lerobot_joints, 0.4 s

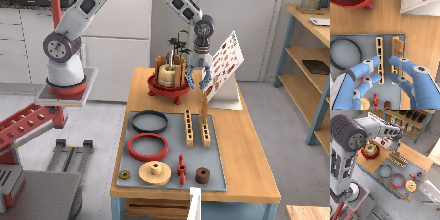R joints 7 33 96 1 52 -8, 807 -70 205, -1 1 -100, 100 1 -1, 17, tips 19 -16 146, 18 17 147, -18 16 146, -18 -16 147. Torso joints 503. Base. Camera 645 -1350 859, 2 85 -53, 100 1 5
{"j1.pos": 7.2, "j2.pos": 32.7, "j3.pos": 95.8, "j4.pos": 0.7, "j5.pos": 51.9, "j6.pos": -8.4, "grip.pos": 13, "thumb_x.pos": 19.0, "thumb_y.pos": -16.3, "thumb_z.pos": 146.4, "index_x.pos": 18.4, "index_y.pos": 16.6, "index_z.pos": 147.0, "middle_x.pos": -18.4, "middle_y.pos": 16.1, "middle_z.pos": 146.3, "ring_x.pos": -18.4, "ring_y.pos": -16.4, "ring_z.pos": 146.6, "t1.pos": 503.4, "forward.pos": 0.0, "left.pos": 0.0, "turn_left.pos": 0.0}

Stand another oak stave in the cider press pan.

{"j1.pos": 11.7, "j2.pos": 41.4, "j3.pos": 86.2, "j4.pos": 0.1, "j5.pos": 52.5, "j6.pos": -11.8, "grip.pos": 13, "thumb_x.pos": 19.0, "thumb_y.pos": -16.4, "thumb_z.pos": 146.4, "index_x.pos": 18.4, "index_y.pos": 16.5, "index_z.pos": 147.0, "middle_x.pos": -18.4, "middle_y.pos": 15.8, "middle_z.pos": 146.2, "ring_x.pos": -18.4, "ring_y.pos": -16.0, "ring_z.pos": 146.8, "t1.pos": 503.4, "forward.pos": 0.0, "left.pos": -0.1, "turn_left.pos": 0.0}
